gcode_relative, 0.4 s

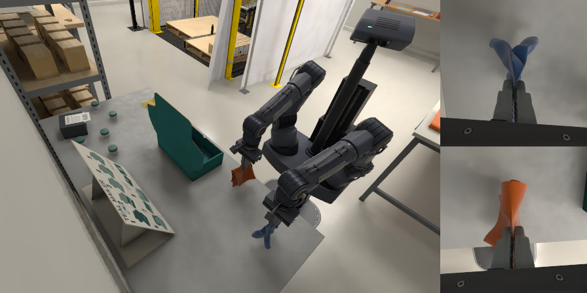R 450 -113 132, 0 0 -100, 0 -100 0, 3. L 561 137 132, 0 0 -100, 0 -100 0, 3. Base. Camera 1037 265 885, -53 -49 -69, -74 67 10

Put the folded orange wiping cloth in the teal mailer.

T1 G91 G1 X11.5 Y-6.9 Z2.6 A1.1 B0.0 C0.0 S1.7
T2 G91 G1 X-0.4 Y0.2 Z0.2 A0.0 B0.0 C0.0 S0.0
